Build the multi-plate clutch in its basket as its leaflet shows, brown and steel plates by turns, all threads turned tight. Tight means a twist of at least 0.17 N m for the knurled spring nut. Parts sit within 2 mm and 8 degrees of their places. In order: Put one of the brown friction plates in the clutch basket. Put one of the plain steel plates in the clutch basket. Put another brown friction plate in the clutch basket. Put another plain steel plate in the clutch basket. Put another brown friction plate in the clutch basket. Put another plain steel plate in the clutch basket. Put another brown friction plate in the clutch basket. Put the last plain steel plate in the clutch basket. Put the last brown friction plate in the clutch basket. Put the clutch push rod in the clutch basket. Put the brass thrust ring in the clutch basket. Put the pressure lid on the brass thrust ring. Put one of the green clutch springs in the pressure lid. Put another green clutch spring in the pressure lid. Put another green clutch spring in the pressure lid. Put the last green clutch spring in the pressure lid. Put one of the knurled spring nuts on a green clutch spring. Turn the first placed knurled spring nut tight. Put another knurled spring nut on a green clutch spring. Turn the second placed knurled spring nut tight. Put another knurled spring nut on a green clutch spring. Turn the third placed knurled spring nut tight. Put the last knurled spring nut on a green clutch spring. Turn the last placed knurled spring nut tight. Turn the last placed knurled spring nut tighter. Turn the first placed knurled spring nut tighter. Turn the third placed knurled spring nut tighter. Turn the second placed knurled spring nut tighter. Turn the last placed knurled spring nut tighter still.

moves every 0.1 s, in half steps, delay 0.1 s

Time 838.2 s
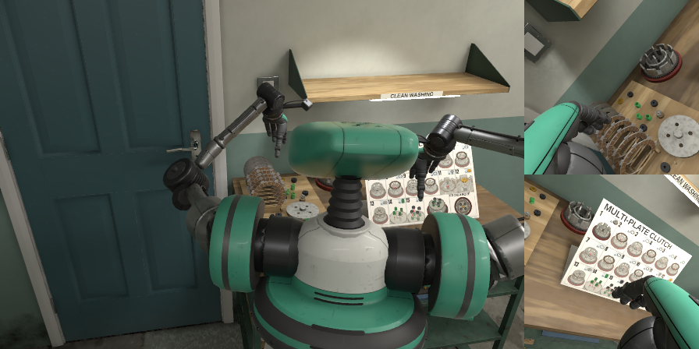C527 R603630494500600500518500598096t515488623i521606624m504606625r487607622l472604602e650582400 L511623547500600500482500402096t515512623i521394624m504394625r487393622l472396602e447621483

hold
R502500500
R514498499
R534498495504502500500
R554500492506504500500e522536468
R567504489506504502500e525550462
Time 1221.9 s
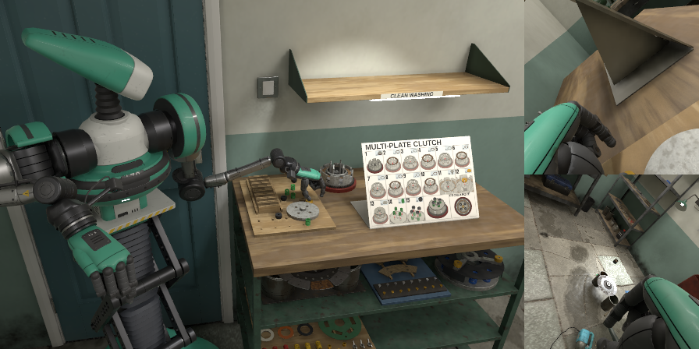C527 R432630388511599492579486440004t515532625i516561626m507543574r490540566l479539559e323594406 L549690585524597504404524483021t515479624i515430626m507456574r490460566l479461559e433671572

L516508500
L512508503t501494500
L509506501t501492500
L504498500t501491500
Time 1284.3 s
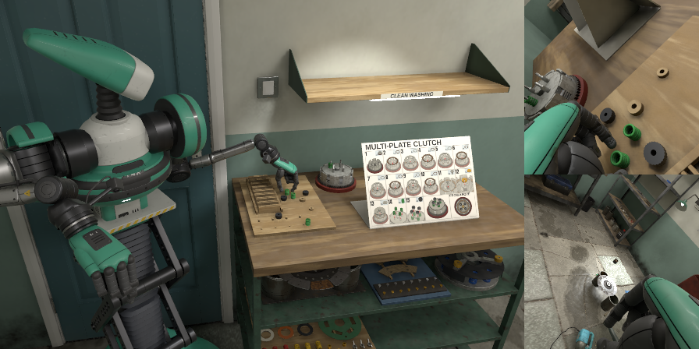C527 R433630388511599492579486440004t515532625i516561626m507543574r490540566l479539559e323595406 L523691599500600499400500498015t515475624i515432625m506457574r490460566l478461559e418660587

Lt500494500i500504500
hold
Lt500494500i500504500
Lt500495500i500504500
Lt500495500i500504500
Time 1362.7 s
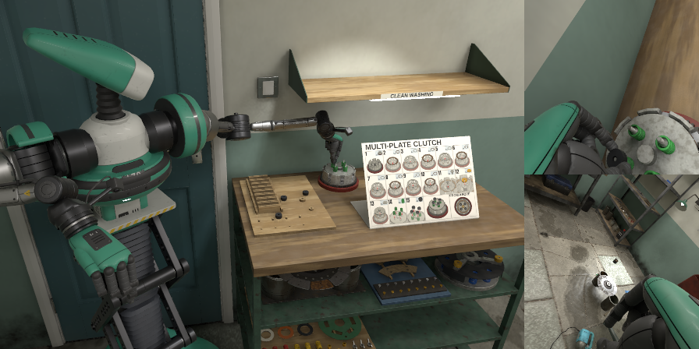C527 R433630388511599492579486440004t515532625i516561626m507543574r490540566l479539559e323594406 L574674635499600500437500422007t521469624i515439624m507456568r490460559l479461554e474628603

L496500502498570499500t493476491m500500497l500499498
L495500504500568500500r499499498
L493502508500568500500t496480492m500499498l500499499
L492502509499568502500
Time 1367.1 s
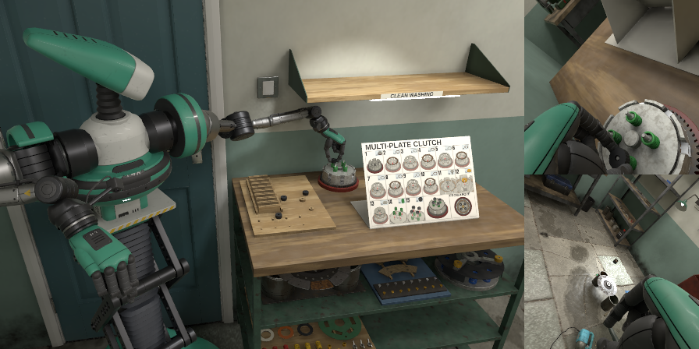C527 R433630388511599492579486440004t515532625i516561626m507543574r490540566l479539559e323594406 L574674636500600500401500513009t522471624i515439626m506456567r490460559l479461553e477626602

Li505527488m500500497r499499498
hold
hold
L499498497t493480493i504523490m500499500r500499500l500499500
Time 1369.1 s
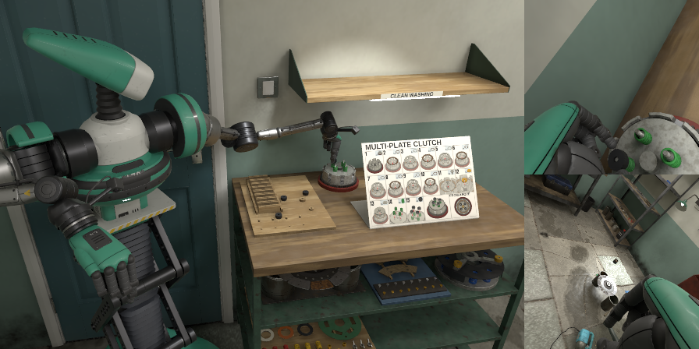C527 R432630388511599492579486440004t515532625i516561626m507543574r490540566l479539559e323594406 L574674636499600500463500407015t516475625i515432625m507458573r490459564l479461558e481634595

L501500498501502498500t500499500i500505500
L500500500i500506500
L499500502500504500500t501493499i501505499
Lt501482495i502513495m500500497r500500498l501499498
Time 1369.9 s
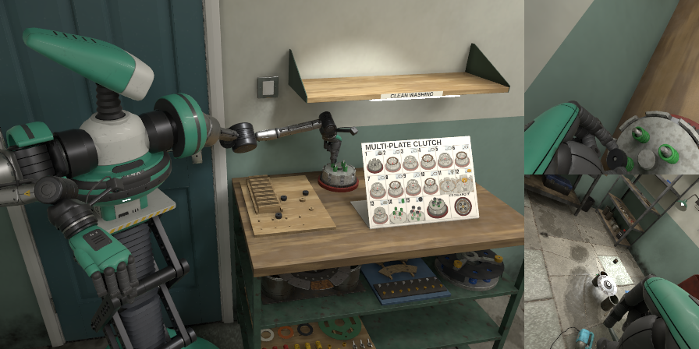C527 R433630388511599492579486440004t515532625i516561626m507543574r490540566l479539559e323594406 L574674635500600500456500410008t515471624i515438625m506457572r490459563l479460557e479635596

L502500501498562499500t501477492i503520492m500500497r500500497l500500498
L502500501498568499500t500475491i504522491m500500497r500500497l501499498
L500500500500570500500t498474490i504523490m500500497l501499498
L502500501500570500500m500500497r500499497l500499498
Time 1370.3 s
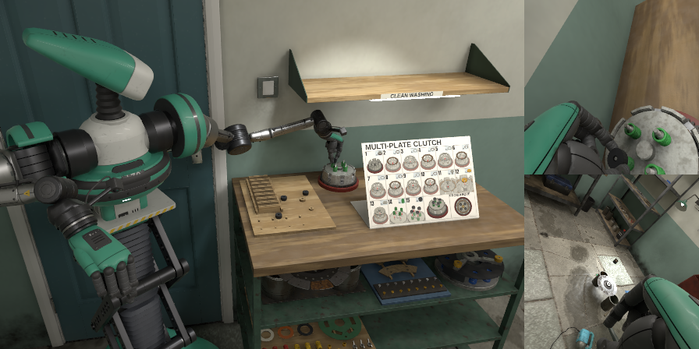C527 R432630388511599492579486440004t515532625i516561626m507543574r490540566l479539559e323594406 L574674635500600500429500429008t519470624i515438625m506456569r490459560l479460555e473638598

L502500501500570500500t494475491m500500497l500500498
L502500501500570500500
L498500503500568500500t492475491m500499498r499499499l500499499
L499500506500568500500
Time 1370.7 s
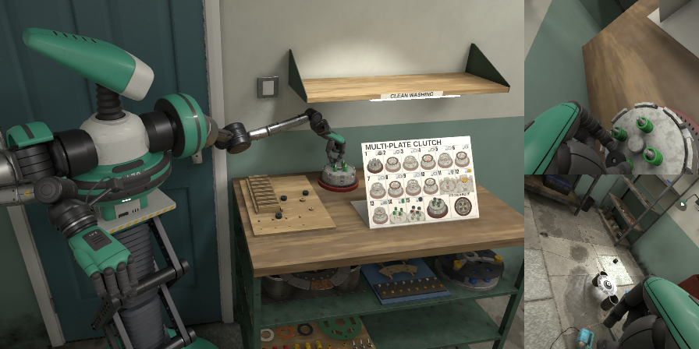C527 R432630388511599492579486440004t515532625i516561626m507543574r490540566l479539559e323594406 L574674634500600500404500472006t521469624i516440624m506456565r490459557l479459552e473636599

L500500507500558500500
L499500506500532500500t488477491i504522491r500499499
L499498506
Lt484478491
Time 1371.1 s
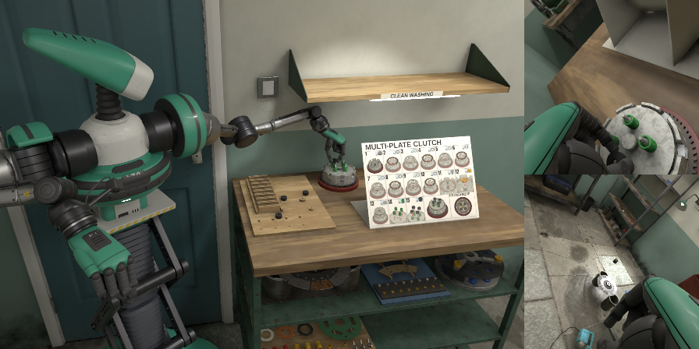C527 R432630388511599492579486440004t515532625i516561626m507543574r490540566l479539559e323594406 L574674634501600500401501515004t525467624i516440624m506455563r490458556l478458551e479630598

hold
Lt494478491
L500500512
Lt497485495i502513495
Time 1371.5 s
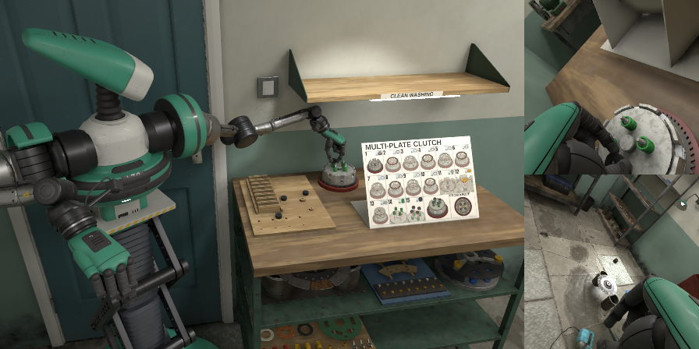C527 R432630387511599492579486440004t515532625i516561626m507543574r490540566l479539559e323594406 L574674633501600500401501516003t523467624i516442624m506455563r490457556l478458551e479630598

Lt497498500i500503499
Lt498502501i500499500
Lt497502500i500499500
Lt496502500i500499500
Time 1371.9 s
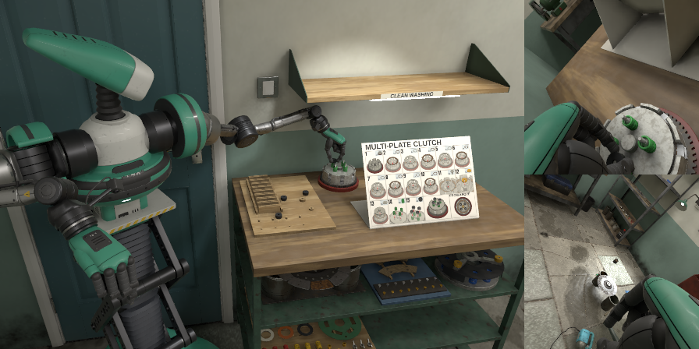C527 R433630388511599492579486440004t515532625i516561626m507543574r490540566l479539559e323594406 L574674634501600500401501516005t526467624i517440625m506455563r490457556l478458551e479630599

Lt495503500i500499499
Lt492506500i499496499m500500502r500501502l500501501
Lt490506500i499494500m500500506r500502506l500501503
Lt489504500i499494501m500502507r500502506l500501503
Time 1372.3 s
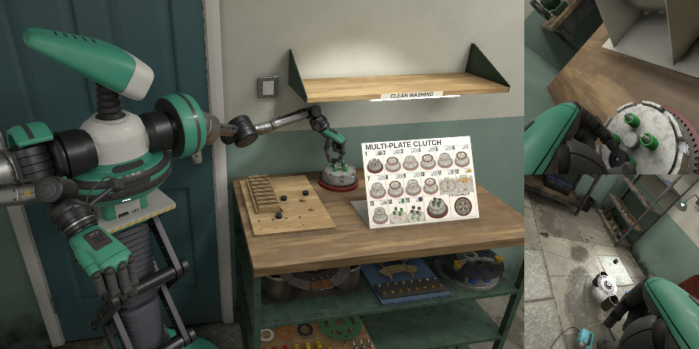C527 R433630388511599492579486440004t515532625i516561626m507543574r490540566l479539559e323594406 L574674635501600500401501516012t524472624i516436624m506455564r490458556l478459551e479630599

Lt494501500i499498501r500502504l501501506
Lt498499500m500501504r500501503
Lr500500502l501501504
Lm500500502r500500502
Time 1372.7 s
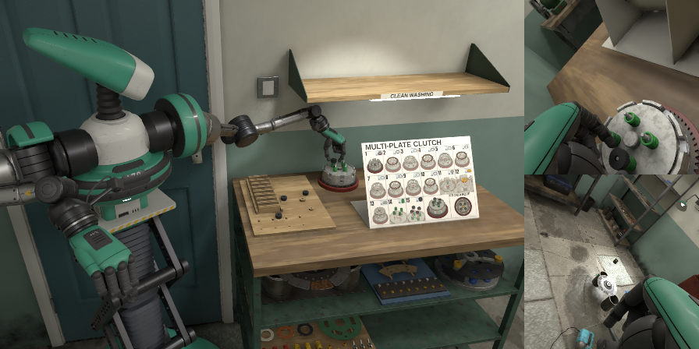C527 R433630388511599492579486440004t515532625i516561626m507543574r490540566l479539559e323594406 L574674635500600500401500516016t515475624i515431625m506458571r490460563l479460557e479630599

Lm500499502r500500502
hold
L500500500500494500500i500501500m500499502r500499501
L498500499499472502500t501495499i501505499m500499500r500499500
L499498497499450502500t501491498i502509498m500500497r500500498l500500498
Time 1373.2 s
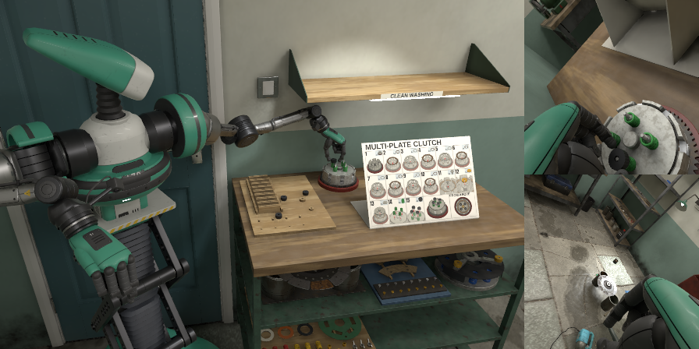C527 R433630388511599492579486440004t515532625i516561626m507543574r490540566l479539559e323594406 L574674635500600500401500515016t515475624i515432625m506457573r490460565l479461559e479630599

L498498499500430500500t500500501i500499500m500500499r500500499l500500499
L501498498501418498500t500502501m500500502r500500501l500500501
L501500498501414498500t500503501i498495501m500500502
L500500500500422500500t500501500i499498501e501502498
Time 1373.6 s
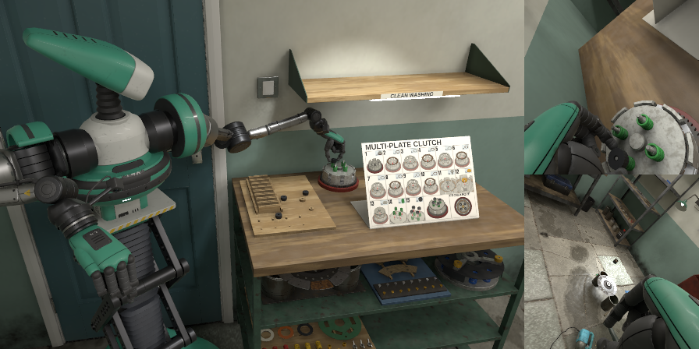C527 R432630388511599492579486440004t515532625i516561626m507543574r490540566l479539559e323594406 L574674635500600500405500469014t515474624i516434625m506457573r490460565l479461559e472637600

L500498500500454500500
L502498501500484500500i500501500
hold
hold
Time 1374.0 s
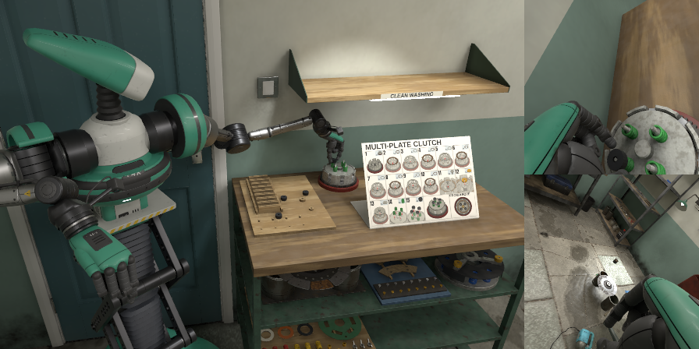C527 R433630388511599492579486440004t515532625i516561626m507543574r490540566l479539559e323595406 L574674635500600500422500437016t515475624i515432626m507457574r490460566l479461560e473637599

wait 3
Lt500499500i500501500
Lt500495500i500506500
L498500499
Lt500499500i500506500
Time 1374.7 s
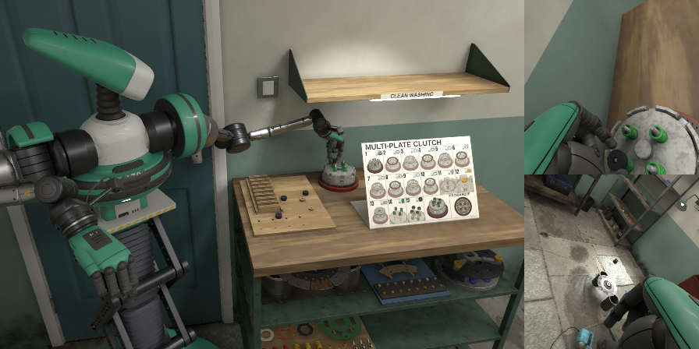C527 R433630388511599492579486440004t515532625i516561626m507543574r490540566l479539559e323595406 L574674635500600500422500437014t515474625i515434626m507457574r490460566l479461560e473637599

L500500500500504500500t500498500i500503500
Lt501489497i502511496m500500499r500500499l500500499
L499500502500506500500t502479493i503520492m500500497r500500497l500500497
L499500502500510500500t503473490i505525489l501500497
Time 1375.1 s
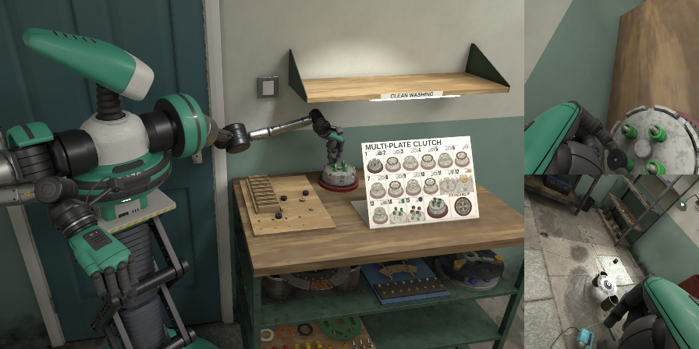C527 R433630388511599492579486440004t515532625i516561626m507543574r490540566l479539559e323595406 L574674635500600500421500439010t515472625i515437626m507457574r490460566l479461559e473637599

L500498500500520500500m500500497r500500497
L500498500500538500500t501474491m500500497r500500497l501499498
L500500500500556500500m500500497l501500498
L500500500498566499500t498475491m500500497r500500497l500500498
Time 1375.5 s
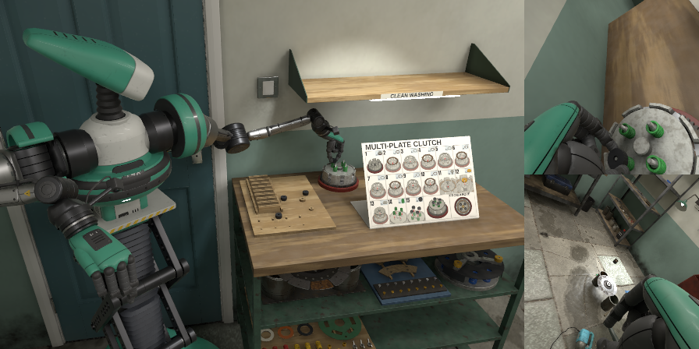C527 R433630388511599492579486440004t515532625i516561626m507543574r490540566l479539559e323595406 L574674635500600500413499451009t518471624i515438625m507456570r490460562l479461556e472637600

L500500500498570499500m500500497l500500498
L499500502500568500500m500500497r500499497l500500498
L500500504500564500500t495475490m500500497l500499498
L500500504500542500500
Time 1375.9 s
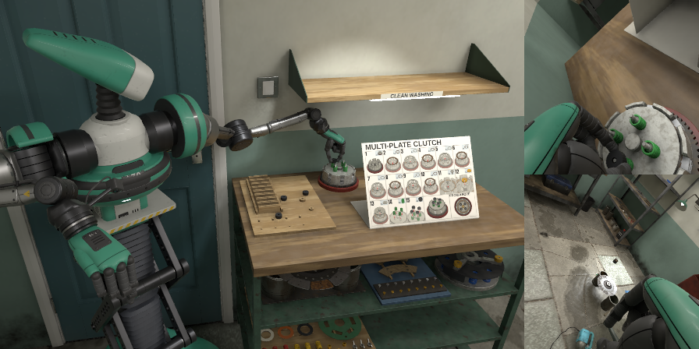C527 R432630388511599492579486440004t515532625i516561626m507543574r490540566l479539559e323595406 L574674634500600499400500497007t521470624i516439625m507456566r490460559l479460553e475633600

Lt490476491m500499498r499499499l500499499
hold
hold
Lt488476491i505524490r500499499l500499499
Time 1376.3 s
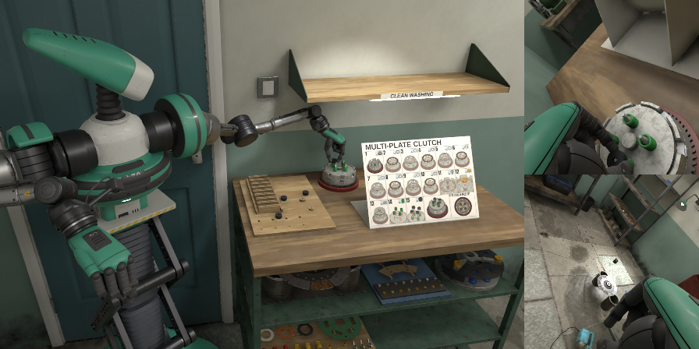C527 R432630388511599492579486440004t515532625i516561626m507543574r490540566l479539559e323595406 L574674635500600499401500515007t524469624i516439625m507455563r490459557l478459552e479629599

hold
Lt490480493i504521492
L501500503t495491497i502509497
L499500502t501500500i500499500r500501501l500501501
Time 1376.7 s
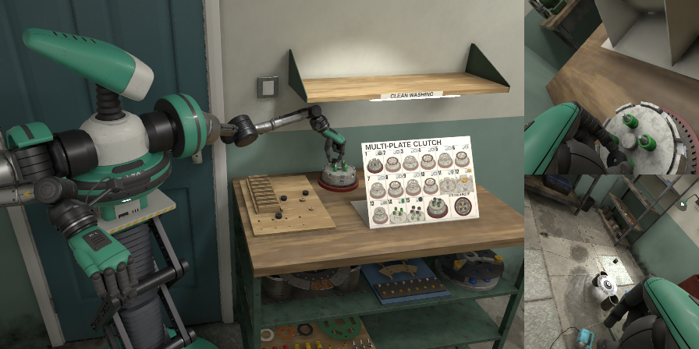C527 R432630388511599492579486440004t515532625i516561626m507543574r490540566l479539559e323595406 L574674634500600499401500515007t523469624i515439625m507455563r490458556l478458551e479629599

Lt501501500
Lt500501500i500499500
L500500500t499502500i500499500
Lt499503500i500497500
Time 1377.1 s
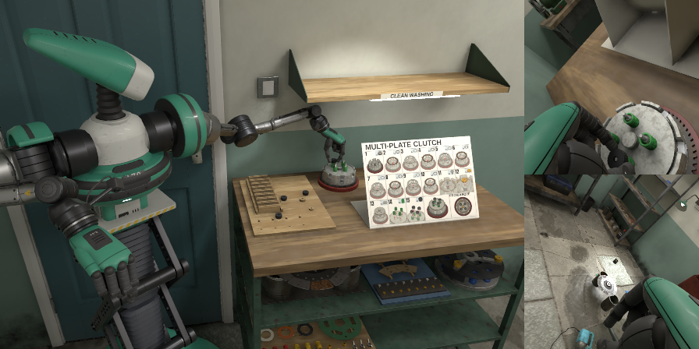C527 R433630388511599492579486440004t515532625i516561626m507543574r490540566l479539559e323595406 L574674635500600500401500515011t524472624i515437625m507455563r490459557l478459552e479629599

Lt499503500
Lt499502500m500500501
L498496499t496503500i500496500m500501505r500501504l500500502
L497484498t494504500i500495500m500500506l500500503
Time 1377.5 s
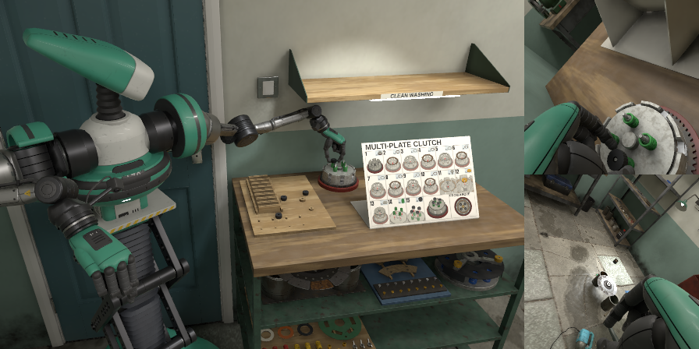C527 R433630388511599492579486440004t515532625i516561626m507543574r490540566l479539559e323595406 L574674635500600500401500515015t523475624i515434625m507455564r490459557l478459552e479629599

L491476492503500495500t494503500i500495500m499500506l501501503
L477472479507500485500t496502500m499500506r500499504
L462474470509498477500t497501500m500501505r500500504l501502503
L444486453507498476500t498500500r500499503e394580502
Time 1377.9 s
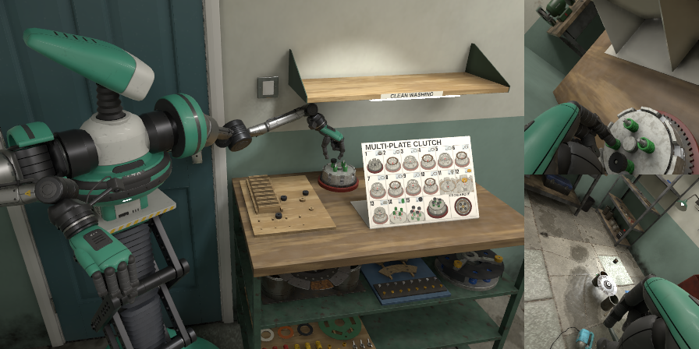C527 R433630388511599492579486440004t515532625i516561626m507543574r490540566l479539559e323595406 L571669632507600503401506515021t517478624i515428625m506456572r490460563l478460556e473634601

L426506430506498478500r500500502l501501502e381584489
L418528416501498491500l500500502
L421544410495498509500
L429554413490498520500r500500501
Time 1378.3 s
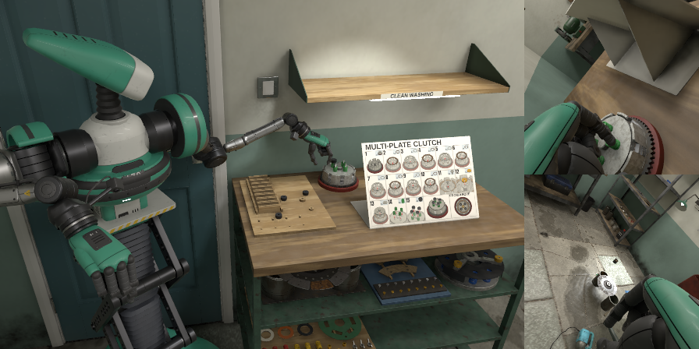C527 R432630388511599492579486440004t515532625i516561626m507543574r490540566l479539559e323595406 L557671618518598507402517514021t515478624i515428625m507457574r490460565l479461559e450651599

L434556416490498524500
L442548430491498523500
L458534449492500516500
L475520471
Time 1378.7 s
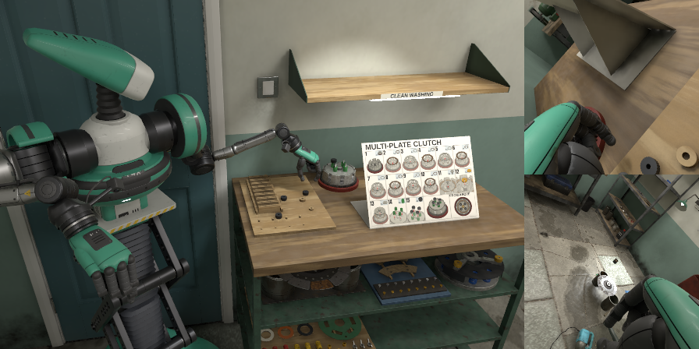C527 R433630388511599492579486440004t515532625i516561626m507543574r490540566l479539559e323595406 L543681602503600502401503512021t515478624i515428625m507457574r490460566l478461559e439657595

L491510488
L498504496499500502500
hold
hold
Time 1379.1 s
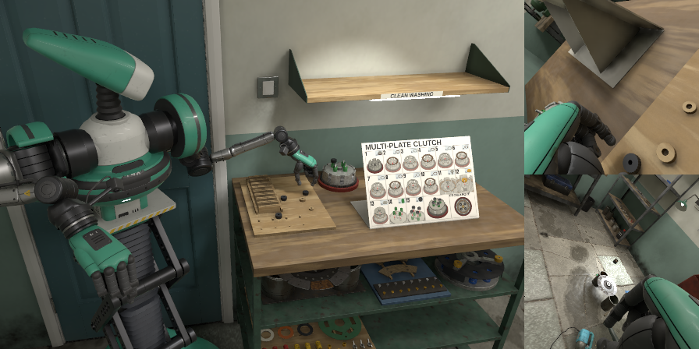C527 R433630388511599492579486440004t515532625i516561626m507543574r490540566l479539559e323595406 L541683599501600500401501512021t515478624i515428625m507457574r490460566l478461559e437658594

L500506500
L501520498499500502500
L501532498
L501538498
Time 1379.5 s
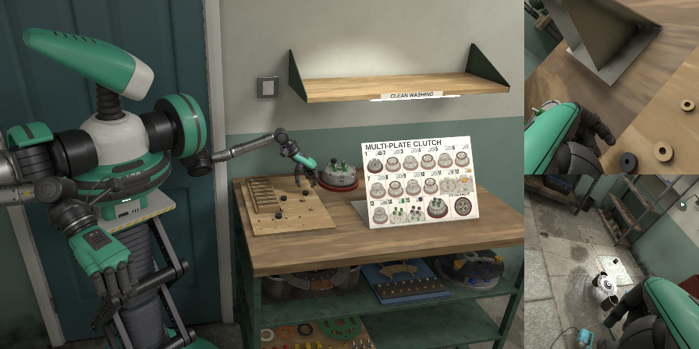C527 R432630388511599492579486440004t515532625i516561626m507543574r490540566l479539559e323595406 L541686599500600500401500512021t515478624i515428625m507457574r490460566l478461559e437658594

L500534500
L500524500
L500512500
hold
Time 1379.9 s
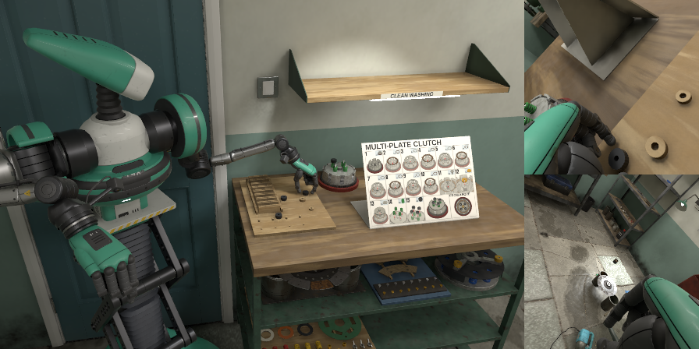C527 R433630388511599492579486440004t515532625i516561626m507543574r490540566l479539559e323595406 L541692599500600499401500512021t515478624i515428625m507457574r490460566l478461559e436659592

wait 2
Lt500495500i500504500
hold
Li500504500
Lt500496500i500504500
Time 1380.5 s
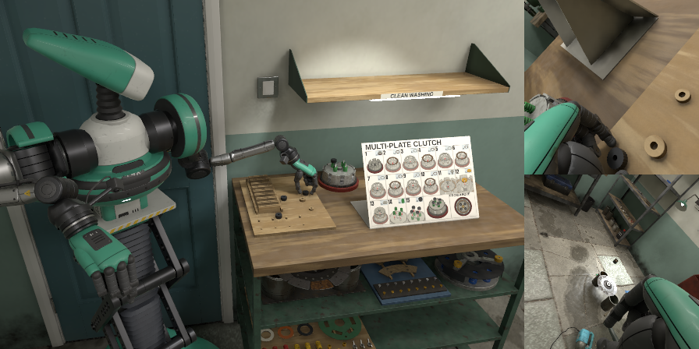C527 R433630388511599492579486440004t515532625i516561626m507543574r490540566l479539559e323595406 L541693599500600500401500512016t515475624i516431625m507457574r490460566l478461559e436659592

Lt500496500i500504500
Lt500496500i500505500
Lt500499500i500502500
Lt500494498i500507498m500500499r500500499l501499499
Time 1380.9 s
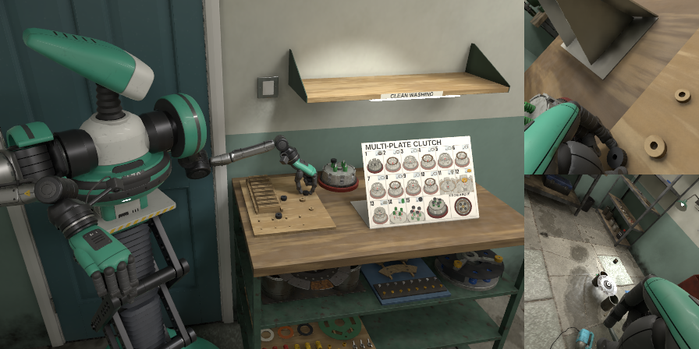C527 R433630388511599492579486440004t515532625i516561626m507543574r490540566l479539559e323595406 L541693599500600500401500512011t515472625i515434626m507457574r490460566l478461559e436659592

Lt501488496i501511496m500500497r500500497l501500497
Lt501486496i502513496l501500497
Lt501486496i502513496m500500497r500500497l501500497
Lm500500497r500500497l501500497
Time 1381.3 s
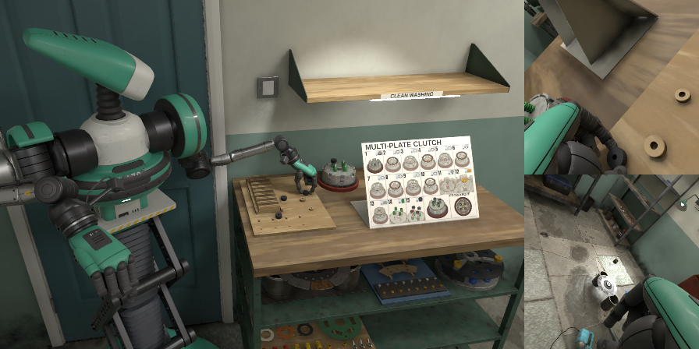C527 R433630388511599492579486440004t515532625i516561626m507543574r490540566l479539559e323595406 L541693599500600500401500512009t515470624i515436625m507457571r490460563l479461557e436659592

Lm500500497r500500497
Lm500500497r500500497l500500498
hold
L500494500t503487496m500500497r500499497l500499498
L500486500
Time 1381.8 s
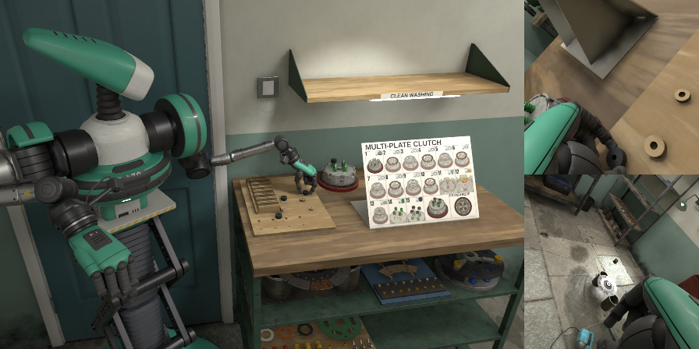C527 R433630388511599492579486440004t515532625i516561626m507543574r490540566l479539559e323595406 L541693599500600500401500512009t514470624i515436625m507456567r490460560l479461553e436659592

L502470501500498500500m500500497l500499499
L503454502501496498500m500499498r499499498l500499499
L517442510504488493500
L535438519505476487500
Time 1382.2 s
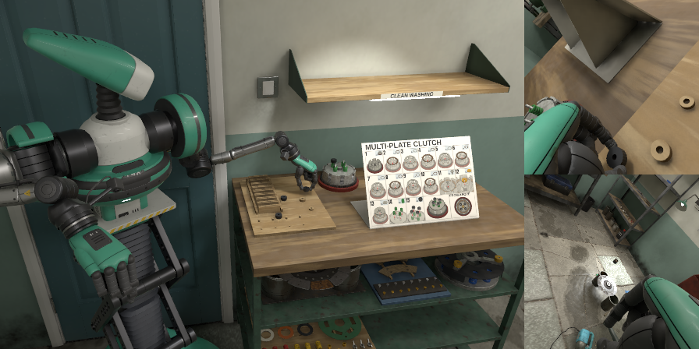C527 R433630388511599492579486440004t515532625i516561626m507543574r490540566l479539559e323595406 L541687599500600500401500510009t515470624i515436625m507456564r490459557l479460552e437658593

L557438530507462481500m500499499r500498499l500499500
L572444539510452476500
L581448544512444472500
L585450544511442469500
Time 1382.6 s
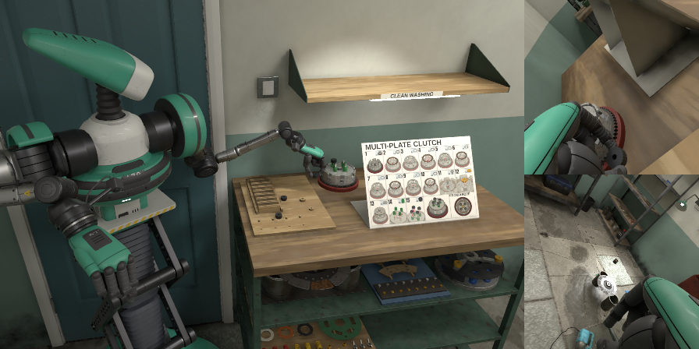C527 R432630388511599492579486440004t515532625i516561626m507543574r490540566l479539559e323595406 L550676604510599505401510491010t515470624i515436625m507455563r490457556l478459551e444658593

L584452546510442471500
L583456548508442475500
L575468554500446488500
L563486561486450503500
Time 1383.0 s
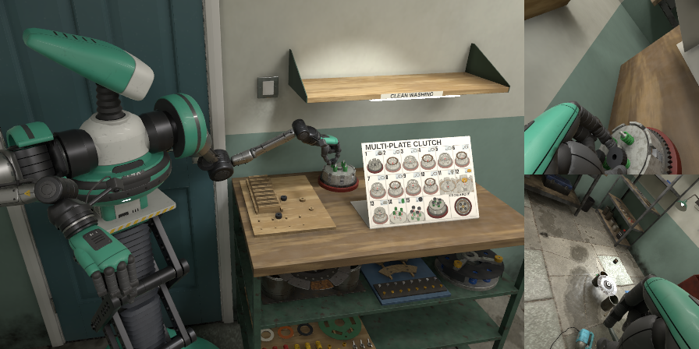C527 R433630388511599492579486440004t515532625i516561626m507543574r490540566l479539559e323595406 L570665615525595520420532449010t515470624i515436625m507455563r490457556l478458551e459659587

L549500567476452516500
L541510567470456522500
L532516559470464522500
L523524547475472518500
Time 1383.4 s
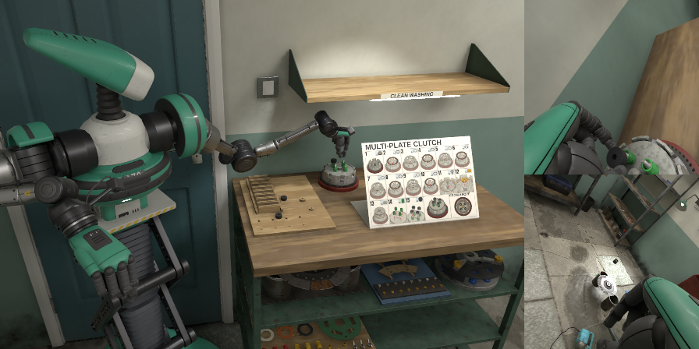C527 R433630388511599492579486440004t515532625i516561626m507543574r490540566l479539559e323595406 L581664628511599512440516422010t515470624i515436625m507455563r490457556l478458551e481646585

L513526533484482511500
L504522516492490505500
L500516504
hold
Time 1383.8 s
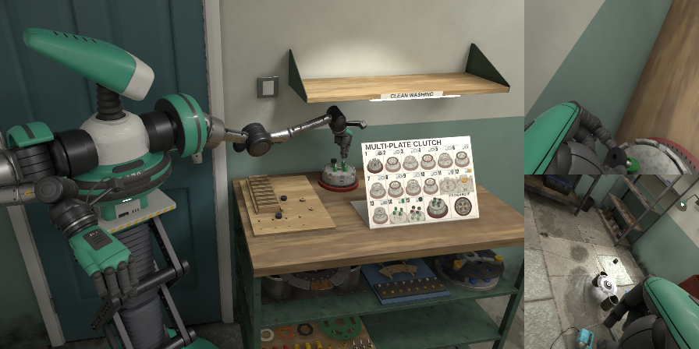C527 R433630388511599492579486440004t515532625i516561626m507543574r490540566l479539559e323595406 L584669635501600499451500413010t515470624i515436625m507455563r490457556l478458551e492632585

hold
hold
L500502500
L499504502502502501500
